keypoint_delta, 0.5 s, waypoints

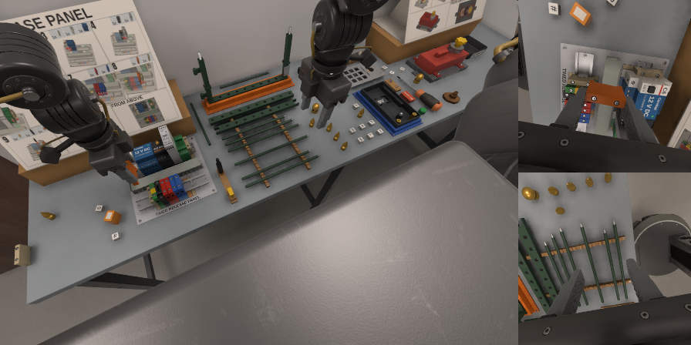R 133 411 390, 0 100 -1, 45 0 -89, 59. L -318 478 273, -1 100 0, -35 -1 94, 49. Base. Camera 1386, 0 88 48, 100 0 0

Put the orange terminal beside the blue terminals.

R500500500 L610512507503501484501500512
